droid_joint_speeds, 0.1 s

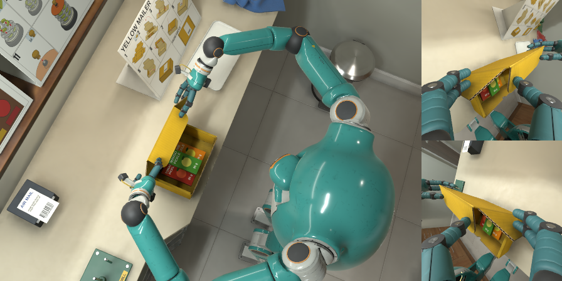R joints 70 61 -47 91 110 -61 108, 550 -117 1013, 17 71 -69, 37 -69 -62, 74, tips 0 -46 146, 12 44 147, -12 46 146. L joints 62 54 -30 89 100 -73 109, 552 131 1014, 16 -71 -69, -37 -69 62, 74, tips 0 46 145, 12 -44 146, -12 -45 146. Torso joints 473. Base. Camera 337 452 2390, 5 -34 -94, -92 -38 9

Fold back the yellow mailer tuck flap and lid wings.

[-0.18, 0.05, 0.06, 0.08, 0.24, 0.13, 0.52, 0.43, 0.000, 0.000, 0.000, 0.000, 0.000, 0.000, 0.000, 0.000, 0.000, -0.20, 0.02, 0.10, 0.09, 0.21, 0.09, 0.56, 0.43, 0.000, 0.000, 0.000, 0.000, 0.000, 0.000, 0.000, 0.000, 0.000, 0.000, 0.000, 0.000, 0.00]
